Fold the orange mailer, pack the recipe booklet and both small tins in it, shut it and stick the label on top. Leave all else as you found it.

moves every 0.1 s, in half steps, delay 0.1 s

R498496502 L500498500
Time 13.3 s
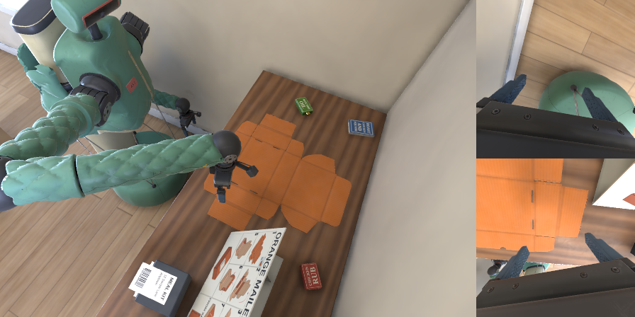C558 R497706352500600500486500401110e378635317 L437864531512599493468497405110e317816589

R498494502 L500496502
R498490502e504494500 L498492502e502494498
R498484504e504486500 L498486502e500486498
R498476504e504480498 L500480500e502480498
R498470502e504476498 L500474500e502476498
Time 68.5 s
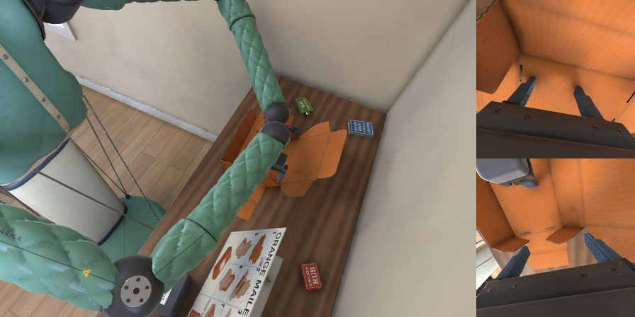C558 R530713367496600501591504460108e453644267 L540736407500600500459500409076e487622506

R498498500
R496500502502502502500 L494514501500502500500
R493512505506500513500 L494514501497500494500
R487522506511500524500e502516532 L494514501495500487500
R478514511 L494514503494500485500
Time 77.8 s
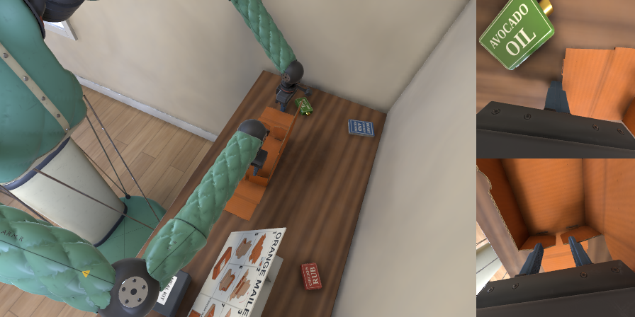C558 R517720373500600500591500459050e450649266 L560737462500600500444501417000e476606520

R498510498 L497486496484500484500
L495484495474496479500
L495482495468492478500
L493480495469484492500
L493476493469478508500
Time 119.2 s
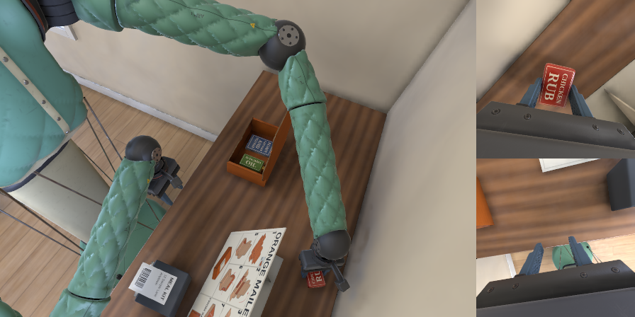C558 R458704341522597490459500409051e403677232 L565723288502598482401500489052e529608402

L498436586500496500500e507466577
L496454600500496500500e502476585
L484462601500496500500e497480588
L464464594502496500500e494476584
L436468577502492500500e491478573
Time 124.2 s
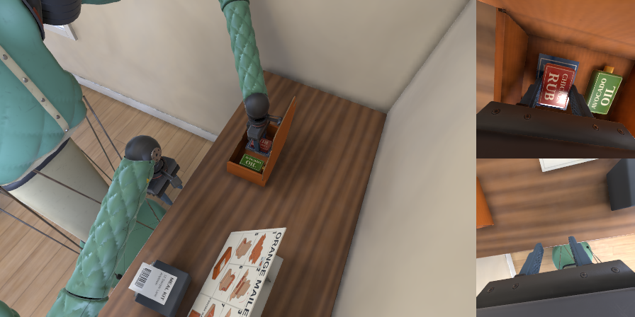C558 R458704341522597490459500409051e403677231 L532732410516599492457500410052e485607512

Le492524501
Le492524501
Le492522501
Le490524503
Le492526499
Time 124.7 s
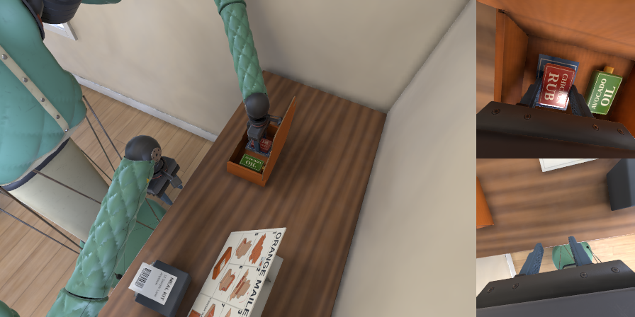C558 R458704341522597490459500409051e403676231 L532732410516598492457500410052e482612514

Le492526499
Le490528499
Le490526499
Le490526499
Le490528499
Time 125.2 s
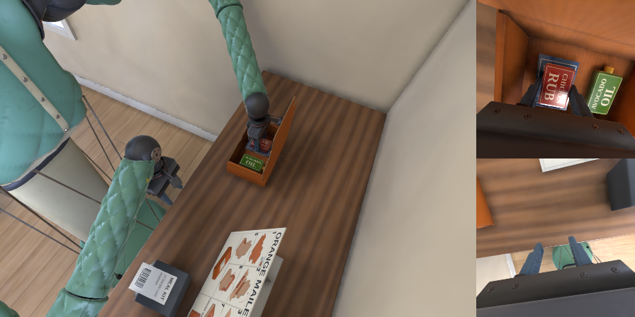C558 R458704341522597490459500409051e403676231 L532732410516598492457500410052e478617516

Le488532499
Le488530499
Le486532498
Le486532498
Le484534498
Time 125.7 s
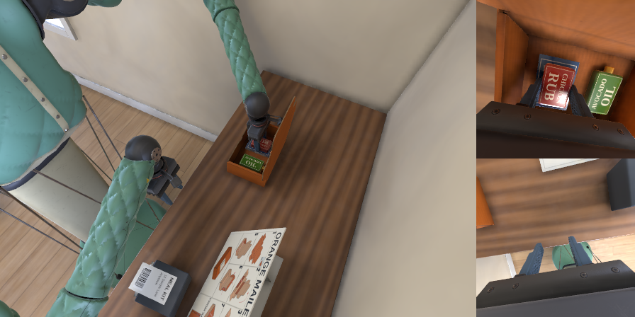C558 R458704341522597490459500409051e403676231 L532732410516598492457500410052e474622517

Le482538498
Le482538498
Le482538496
Le480540496
Le478544495
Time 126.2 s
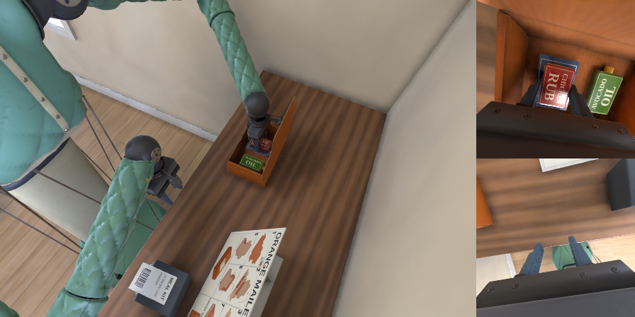C558 R458704341522597490459500409051e403676231 L532732410516598492457500410052e469629518

Le474548495
Le475548493
Le473550491
Le471552490
Le469556488
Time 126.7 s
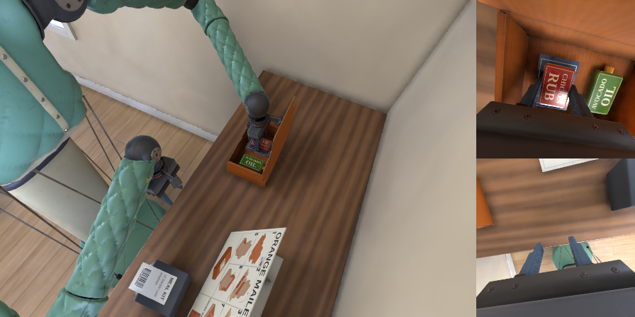C558 R458704341522597490459500409051e403676231 L532732410516598492457500410052e462638518

Le469556486
hold
hold
hold
L498496500
hold
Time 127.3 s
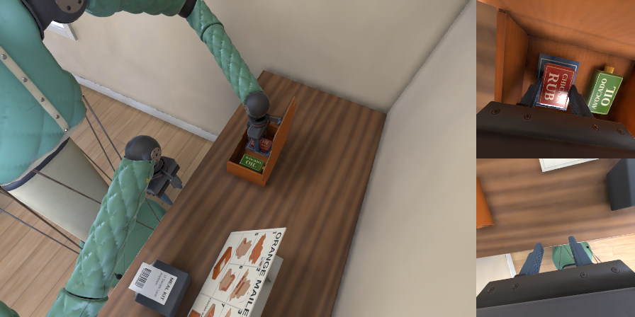C558 R458704341522597490459500409051e403676231 L532732410516598492457500410052e456646517

hold
hold
R537478507500472496500 L496496498500500500510
R581460512501446492500 L496488498500500500508
R601450514501434490500 L498450498
R599452516499434492500e571418480 L500406500500498500500
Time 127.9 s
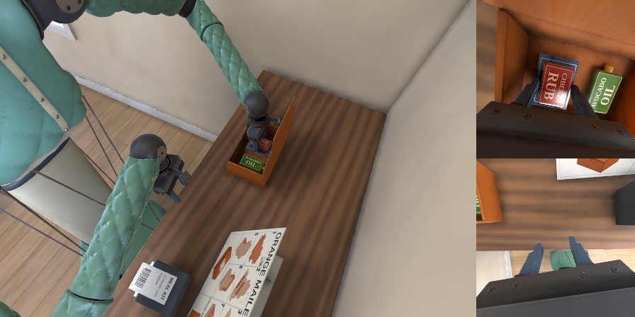C558 R466700343526596495477501403051e409670230 L532731410515599492457500410062e457646517

R595452516499436492500e566418486 L494388503498496504500
R595450516501434490500e558422489 L489390509495492511500
R595450516501434490500e553426492 L486402516490482529500
R593452515501436490500e551432498 L483416520485474544500
R595452516501436490500 L483422524480470552500
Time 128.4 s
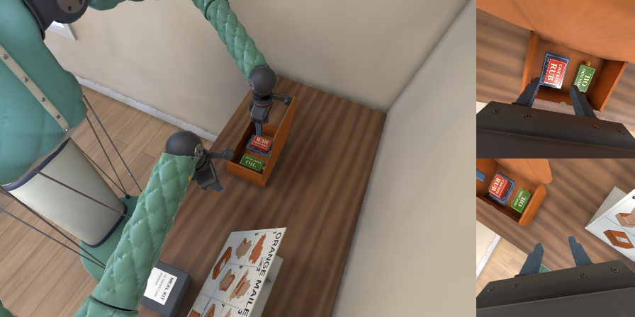C558 R494688347531594513539500408051e426649226 L531705412506599489464492407060e461628523

R597452516501434492500 L482422528479468554500
R597450516501434492500 L480422530479466554500
R589458515501438490500 L480424530480466552500e493474511
R559490511501456492500 L478424530480468552500e487492508
R532520504500476496500 L478426532479468554500
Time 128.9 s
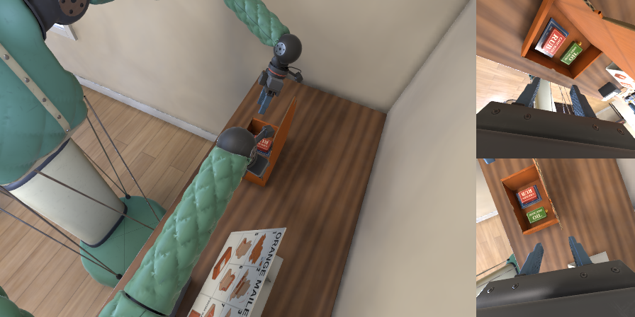C558 R521676352525592531585495447051e438632228 L527685419466588467504466406060e461612529

R510522501500490498500 L488436533482468552500
L502448536482468552500
L521464543479468554500
R496498498 L539480543479468554500
L551492530480468552500
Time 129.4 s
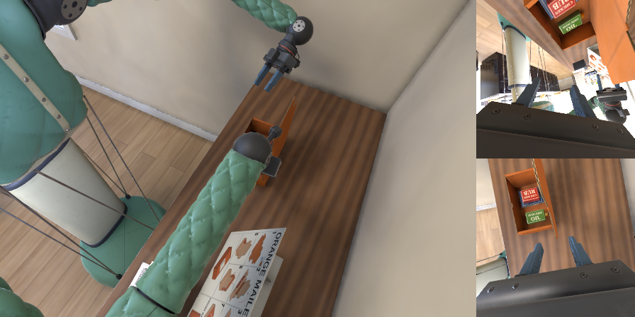C558 R525679353523591534590494457051e440632230 L528670428444556439549463421060e454616531

L557496513480466552494
L554498486482468552500
L552498466482468550491
L552498456483472544500e512624435
L554502454486476537500e506642420
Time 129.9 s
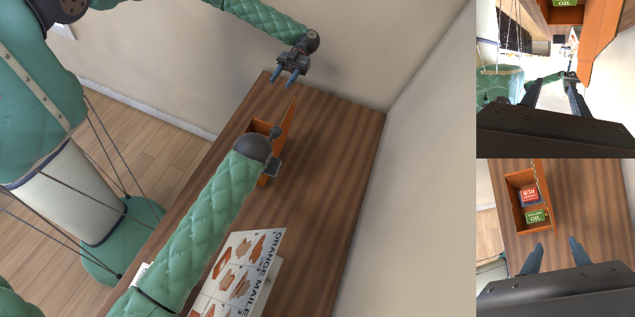C558 R525680353523591534590494457051e440632230 L544669429449515416583484447051e457632524

L551508460491486521500e520618416
L548512468e537574426
L528506481e534536452
hold
L496496502
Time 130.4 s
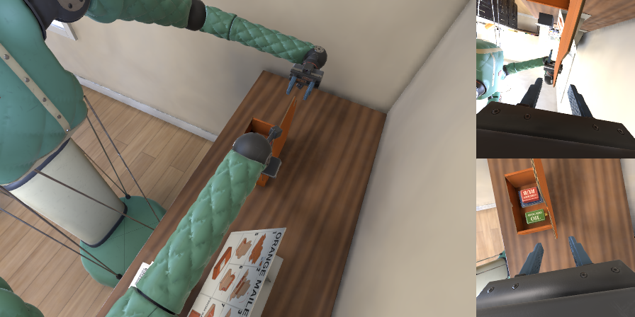C558 R525680352523591534590494457051e440632230 L557672420457500410590496457051e460654509

hold
hold
hold
R509530511502502502493 L492498487497500494494
R517558522504504502500 L485498474495498489500
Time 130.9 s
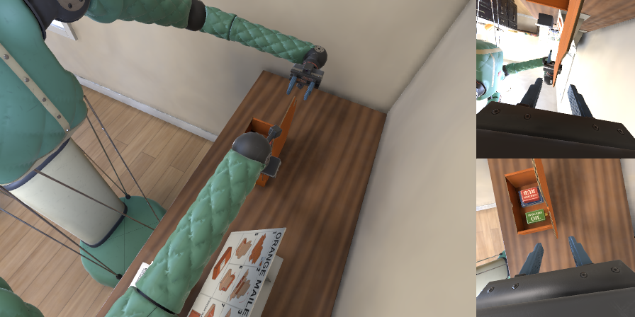C558 R525680353523591534590494457051e440632230 L557671420457500410590496457051e460654509

R515562526502504502500 L482498468497498492500
R510548519 L482496470498500496500
R503526510 L486496480
L491496493
hold
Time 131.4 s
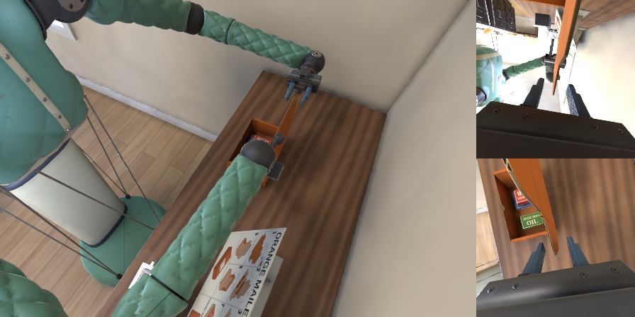C558 R529693358522591534589496454044e441640237 L554672413457500410590490458045e459657508

R496496500500500500460 L496496500500500500460
R496496500500500500460 L496496500500500500460
R498496500500500500460 L498496500500500500460
R498498500500500500471 L498496500500500500468
hold
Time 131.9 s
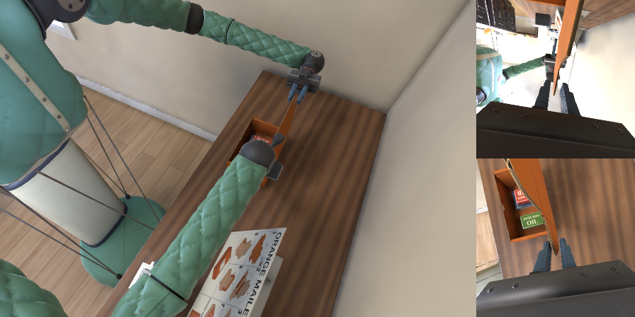C558 R529693358522591534589496454007e441640237 L554672413457500410590490458010e458657508

hold
hold
hold
L490498503492498481500
L483500504482498462500
L481502506477500453500
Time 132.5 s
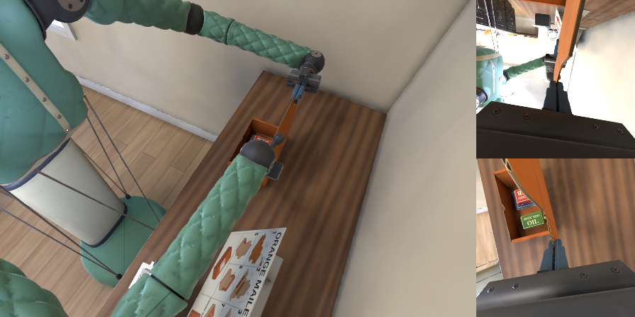C558 R529693358522591534589496455002e441640238 L553672414457500410589485458002e458658508

L481504506476500451500
L479508506471500442500
L479512508468500434500e482552462
L479516508465500425500e481558455
L481520506463500425500e484560448
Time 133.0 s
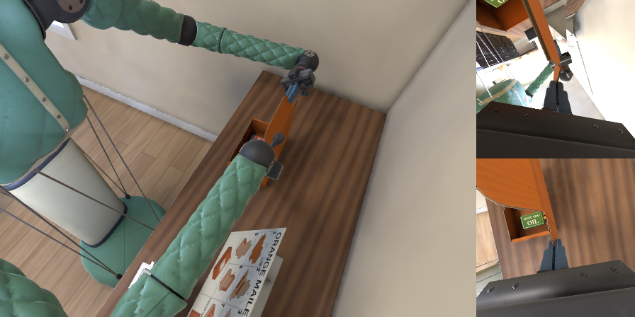C558 R529693358522591534589496455002e441640238 L549674416458501409568434468002e450669503

L485524504461500421500
L488526503461502419500
L494526499463502421500
L496526498463500421500e505544442
L500526496461500421500e510520465
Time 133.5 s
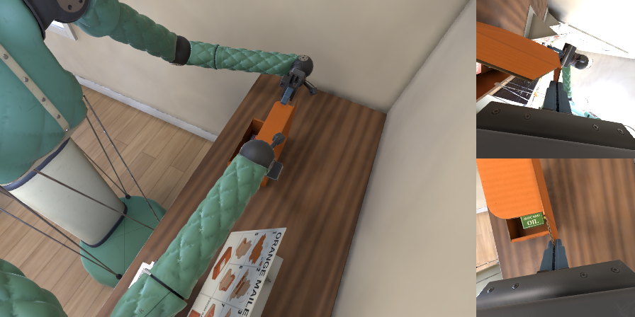C558 R529693358522591534589496454002e441640238 L546681417458500409505400497002e444684490

L503524494463500423500e518502484
L507522495466500427500e522500487
Re507498507 L509518493470500434500e522498487
L509514493473498440500e526496489
L507510493478498451500e523502479
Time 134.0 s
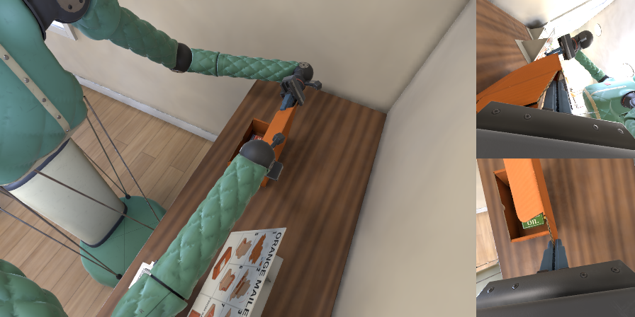C558 R529693358522591534589496454002e441640238 L548687416457500410442424528002e446687486

L502504496485500470500
L498498498497500494510
L492492501508500519500
L488486503518500538520
L485484504523500547500
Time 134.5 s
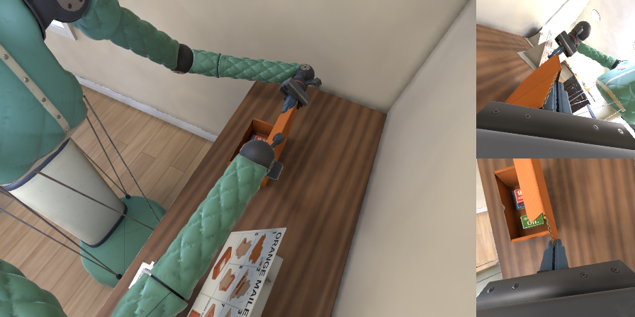C558 R529693358522591534589496455002e441639238 L549689416458500409429437533006e447686485

L489486509521500545508
L501490526513500528500
L513492540507502505500
L512484534513508477500e544460521
L506474519521518456500e555424549
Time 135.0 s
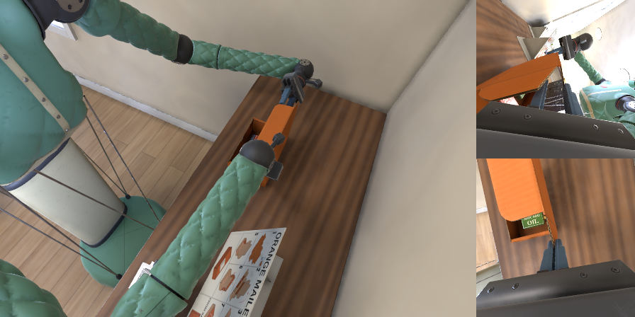C558 R529693358522591534589496454002e441639237 L549686421457501410451416522030e447680492

L503470510527522447500e556412555
L503472510527522443503e551402559
L503476512527522443500e542412549
L506478519527522445508e530432532
L511482524527520445500
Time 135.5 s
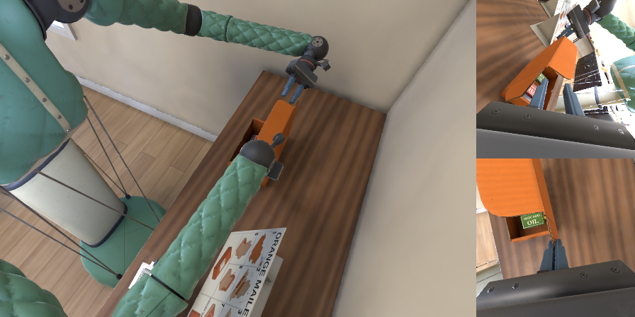C558 R529693358522591534589496454002e441639237 L551680425452543423420443518033e457657509

L516486530527520445506
L518490534527522445500
L520492531527522445500
L530500518527522443500
L538506503524518449500
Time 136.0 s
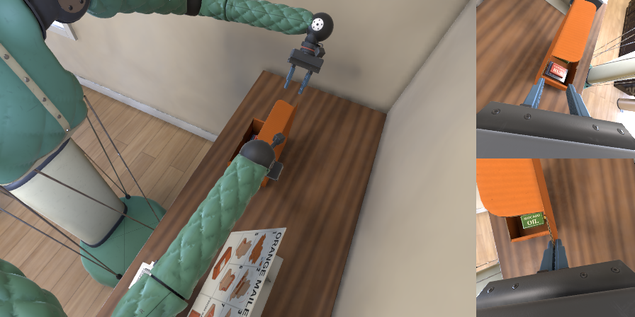C558 R529693358522591534589496454002e441639237 L557678433472580448405484527044e458642518

L525504497516510468500
L506500497505504489503
hold
hold
hold
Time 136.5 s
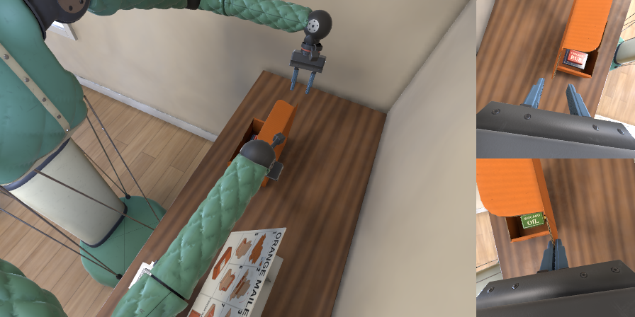C558 R529693358522591534589496454002e441639237 L563680433489591460407504536046e459639519

hold
hold
L498526484500506500497
L498556469500510498500
L496562467500508498500
L491548475
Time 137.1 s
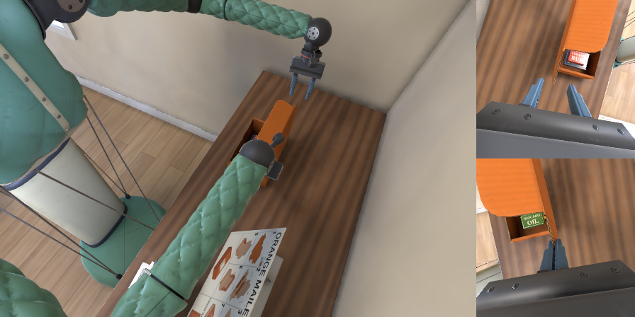C558 R529693358522591534589496454002e441639237 L563686430487591460408504539044e461642517

L492526487
hold
hold
L496496500500500500460
L496496500500500500460
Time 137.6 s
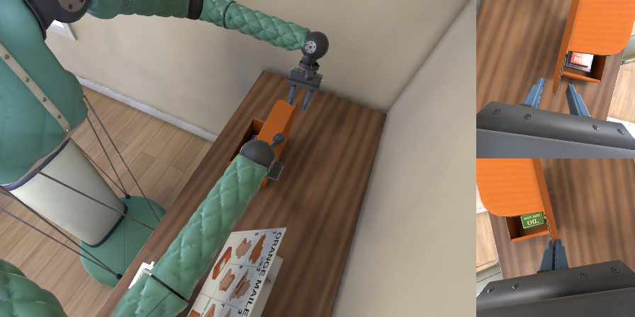C558 R529693358522591534589496454002e441639237 L562693427487591461409505541044e460646515

L496496500500500500460
L498496500500500500473
hold
hold
L496496502
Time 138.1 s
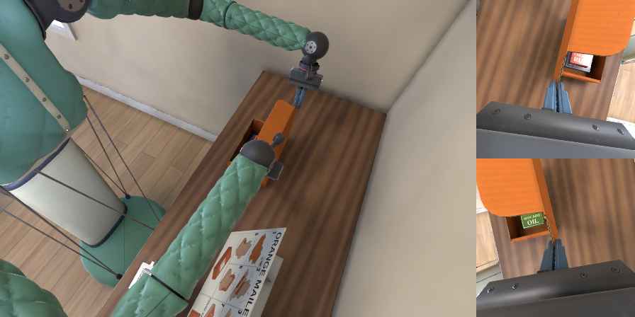C558 R529693358522591534589496454002e441639237 L562693427487591461409504541002e461646514

hold
hold
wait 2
R492498503502518498500 L490496503500480500500
R485498506502538496500 L481496506498462500500
R480498512502546496500 L475498507498454500500
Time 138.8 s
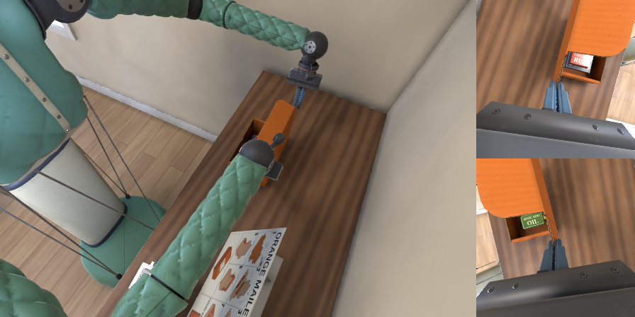C558 R529693358523591533586496450002e441640237 L562693427489591460407504535002e459646516

R480498514502548498500 L473498505498450502500
R482498516502556498500 L474498501498444502500
R484498516502560498500 L474498497500440502500
R485498520502562498500e508538553 L472498495498438502500e456538495
R489500523502564498500e511538562 L473498493498436502500e455548489
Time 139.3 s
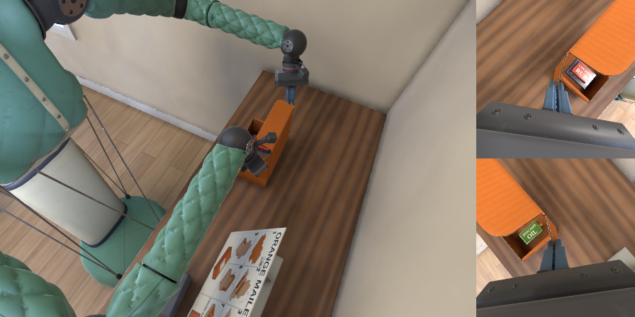C558 R524693362539590519553496415002e439649242 L556693428510590457401505487002e444650521

R489500527502564496500e512540570 L471500490496436500500
R489502527501566492500e511542578 L469500488492436497500
R488504529499564488500e510542584 L467502486491438495500
R490504529499562488500e510542588 L469504486489440493500
R494506530502562486500e507540590 L472504482487440492500
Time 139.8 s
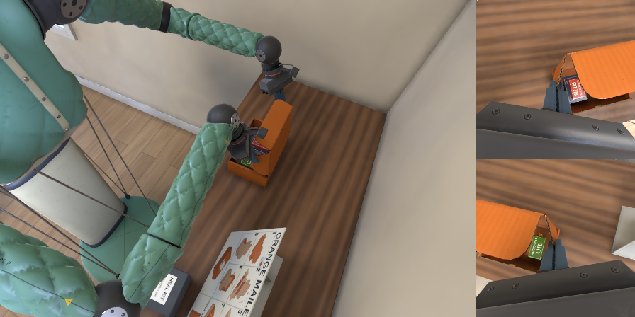C558 R522694369549587493494496400002e440660260 L548694426536587467427504432002e427665517

R495506528504560484500e504536587 L474504483483442492500
R489510523499542478500 L475510489482458486500
R482516518493524473500 L474514497481476476500
R476522513490510469500 L471520505482490470500
R473524511486504466500 L473522507482498466500
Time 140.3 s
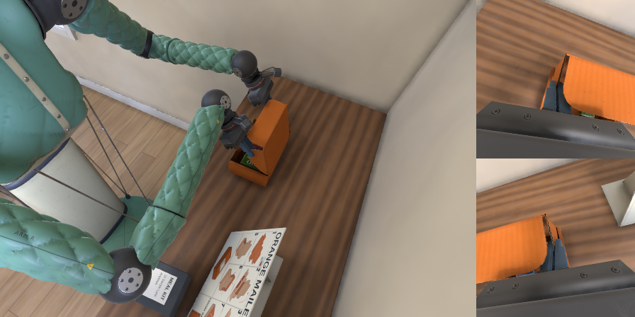C558 R520697376557576469451502413002e440669277 L542697423559577475464498407002e405685502

R474528511484502466500e502500514 L475526509484500466500
R479530510484500466500e506498517 L477528509484500466500
R481532508484500466500e504502521 L481530508484500466500
R483532508484500466500e501506524 L483530506484500466500
R485534506484500466500e501506528 L483532506484500466500
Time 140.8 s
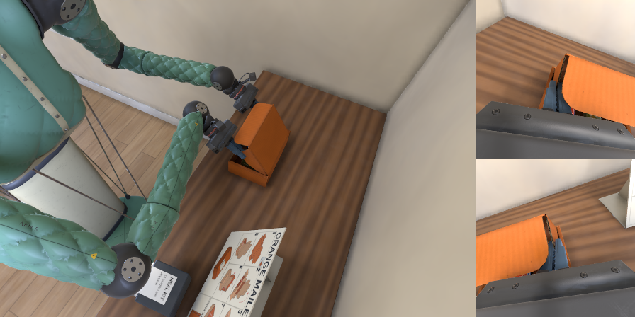C558 R514705379577548459451505413002e440670280 L536705426581548466463495407002e376691493

R485532504484500468500e503506529 L485530504486500468500
R490520503490500481500 L490518503490500481500
hold
hold
hold
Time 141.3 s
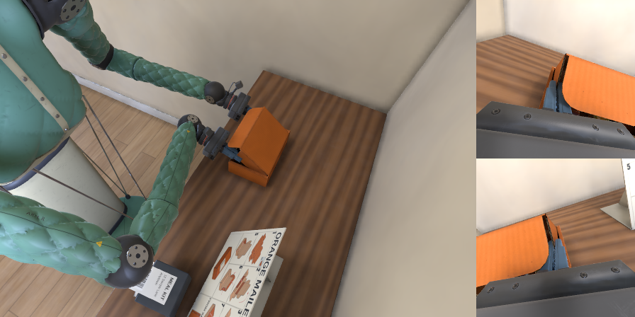C558 R512711380585526455452506413002e440671284 L533712427589525462462493408002e366690491

hold
hold
R493500493500500500514
R492500487
R492500487
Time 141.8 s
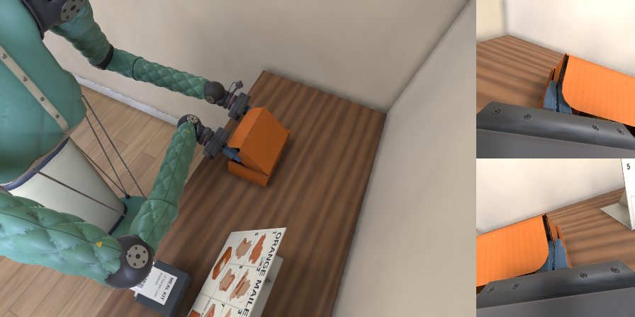C558 R511711380586526455452506412002e440671284 L533711427589525461462493408002e366690492

R490496497
R464486518e482522516
R431476536e450558526
R416470542e425584533
R423466539500498502500e416584532
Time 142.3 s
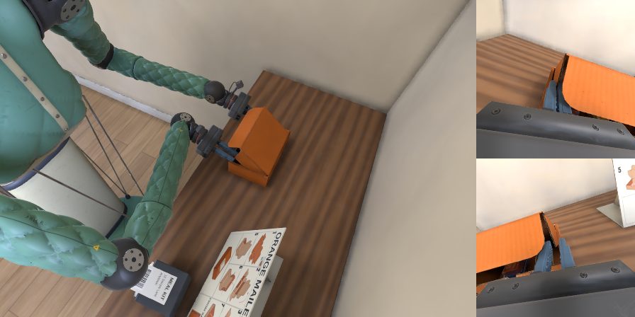C558 R503709382585527455452506412016e434677284 L534711427588526462462493408002e366690492

R444462531494482515500e420566508
R465458522490464533500e450534480
R480454516489454543500
R488450515489450545500
R496452514489448545500e539460460
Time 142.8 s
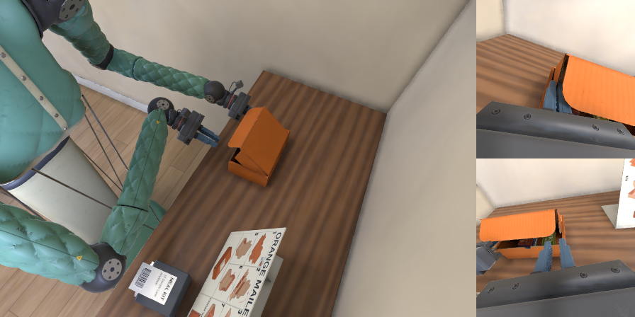C558 R490700391586543473473493404016e419690283 L533711427589527462462493408002e367690491

R503458512486448547514e547454465
R512466514486450547500e549450476
R523474513488452547527e550448484
R535480510488452547500
R543484507488450547514
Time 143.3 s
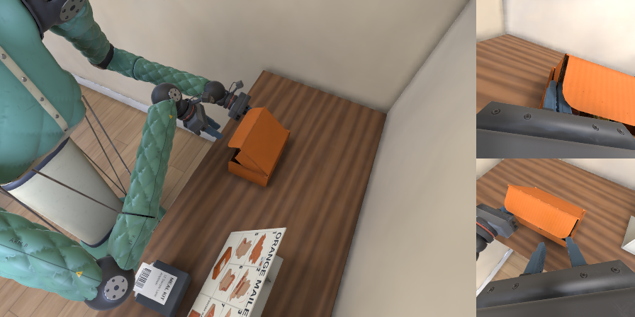C558 R493690394565576503527481406043e431678274 L534711427589526462462493408002e367690492

R548486506488450547500
R548486506488452547514
R548486506488452547500
R548488506488450547514
R543490507488450547500
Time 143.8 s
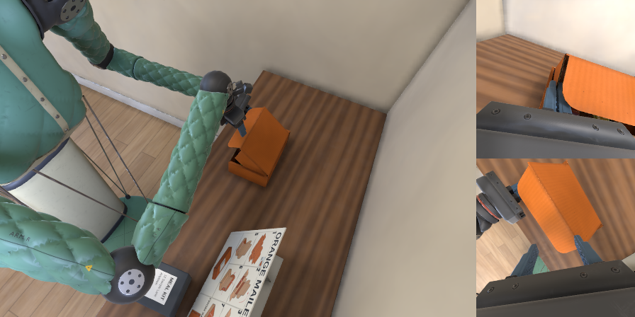C558 R507687396521597513572494431071e446662277 L534711427589526462462493408002e366690492

R539498511489454543500e559424566
R531522514493470527500e546434550
R520542517e522472537
R507532509500498502500
R498508502
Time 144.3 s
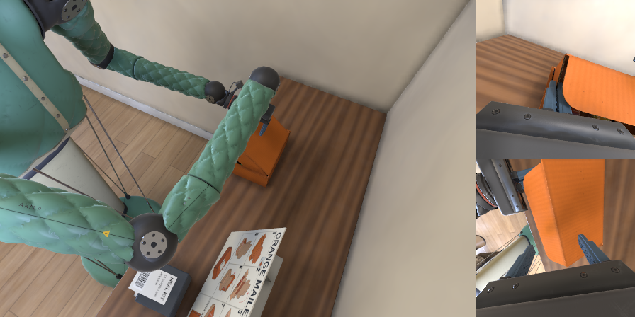C558 R517692400487599506589514457085e457647289 L534712427589526462462493408002e366690492

hold
hold
hold
R498498500
R498506500500500498497
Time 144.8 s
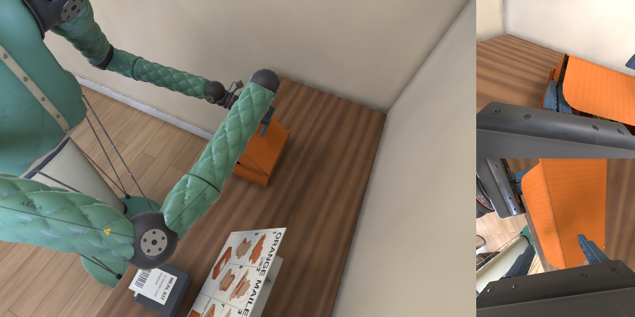C558 R517693400487599506589515458085e457647290 L534711427589526462462493408002e366690491

R498518500498500496500
R498528498497500494500 L500496502500500498514
R498530498497500494495 L503496508
R498522500498500496500 L503496510498500500500
R498510500
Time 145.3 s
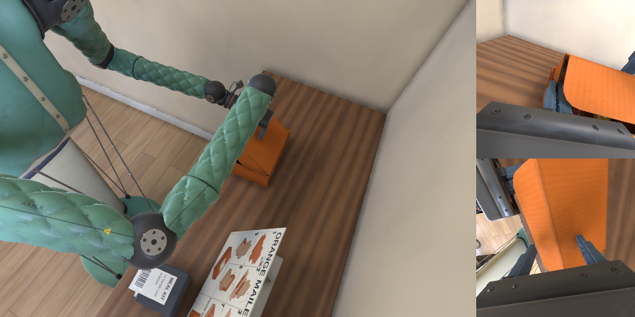C558 R518699400490599504590511457079e456649290 L534711428589526462462494408013e367690492

R498502500500500498500 L477490509
L441480523
R496500498497500494495 L413472534
R498502496494500485500 L405470537
R502504496490500479495 L426476529
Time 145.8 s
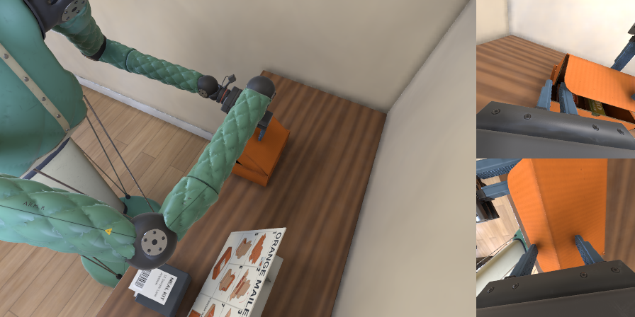C558 R518701400494600503590507457074e456649290 L524708433589526462462493408016e357682498

R505506495489500476500 L464486514
R507508495487500474493
R511508493489500474500
R509506495489500476492
R507502495489500476500
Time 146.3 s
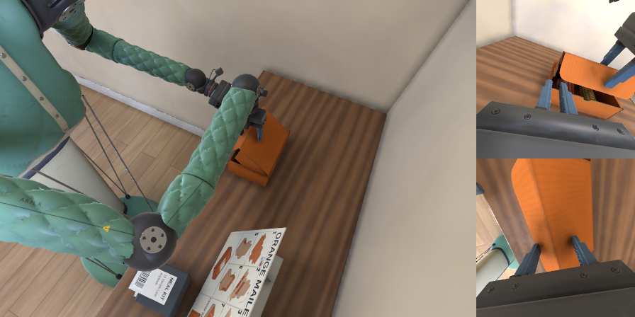C558 R520703399516599493589483458062e457646289 L515706437589526461462493408016e349675502

R507502495489500474490e511480509
R507502493487500474490
R503504494489500476500
R496512500490500479500
R492518503492500481500
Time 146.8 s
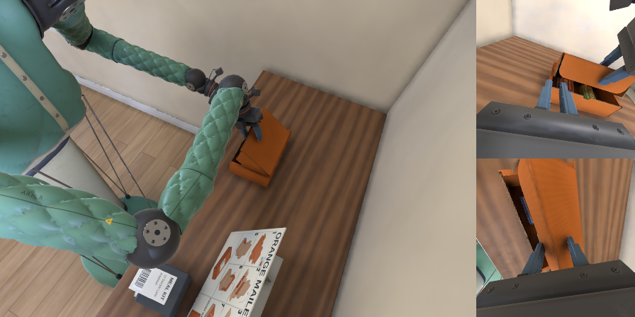C558 R522704398537591482582459461045e460642289 L515706437589526461462493408016e349674502

R489520505492500485500
R487520505497500494503
R485518504502500502500
R485516504506500513500
R485512504511500526500
